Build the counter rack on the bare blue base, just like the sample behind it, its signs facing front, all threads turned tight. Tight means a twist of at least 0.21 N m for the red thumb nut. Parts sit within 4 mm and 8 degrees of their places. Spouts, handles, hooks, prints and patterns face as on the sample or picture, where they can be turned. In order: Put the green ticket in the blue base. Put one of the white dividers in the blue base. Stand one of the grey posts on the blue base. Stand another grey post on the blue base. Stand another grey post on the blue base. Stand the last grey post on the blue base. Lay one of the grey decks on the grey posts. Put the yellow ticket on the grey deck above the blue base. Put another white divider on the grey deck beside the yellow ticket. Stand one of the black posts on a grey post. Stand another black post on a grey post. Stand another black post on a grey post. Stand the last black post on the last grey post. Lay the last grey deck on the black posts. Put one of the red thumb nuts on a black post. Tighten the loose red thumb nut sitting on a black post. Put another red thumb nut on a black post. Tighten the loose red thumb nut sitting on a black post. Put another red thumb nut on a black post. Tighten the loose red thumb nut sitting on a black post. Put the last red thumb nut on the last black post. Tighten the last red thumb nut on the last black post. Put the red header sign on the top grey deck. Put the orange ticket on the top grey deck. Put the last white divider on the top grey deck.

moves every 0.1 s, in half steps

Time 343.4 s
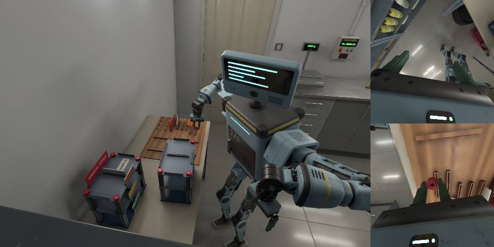C536 R522739567501600500400501500027e578649607 L570683349500600499462501593110e645629333

R404438486500430500500e434514501
R411440469500424500500e426518499
R423442453500422500500e426518499
R435442439500422502500
R445442427500422500500
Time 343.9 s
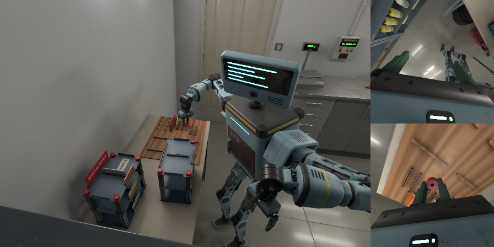C536 R502725557501600500421501439027e559653606 L570683349500600499463501593110e645630333

R455442415500422500500
R460442407500424500500
R466444403500424500500
R468444398500422500500
R470446394500422500500
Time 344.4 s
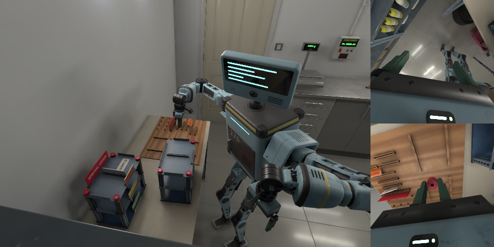C536 R490707528501600500490500400027e531658597 L570683349500600499462501593110e645630333

R470448392500424500500e395500428
R466452393500424500500
R466454391500424500500
R466460391500424500500
R464464391498424500500
